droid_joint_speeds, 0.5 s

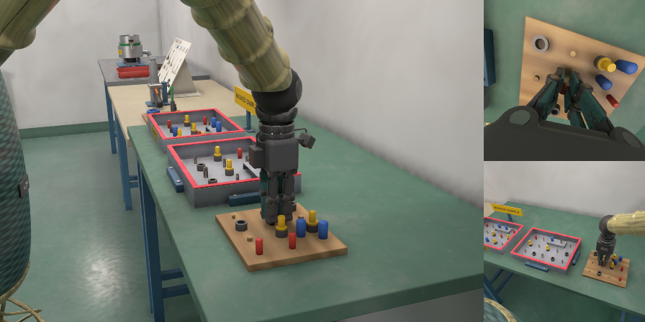R joints 135 25 39 113 -56 -54 50, 667 -89 41, 0 1 -100, 15 -99 -1, 12. Torso joints 483. Camera 480 -945 428, 14 94 -31, 99 -15 -2

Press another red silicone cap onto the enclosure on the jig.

[0.08, 0.00, 0.09, -0.06, 0.12, -0.15, -0.05, 0.91, -0.001]
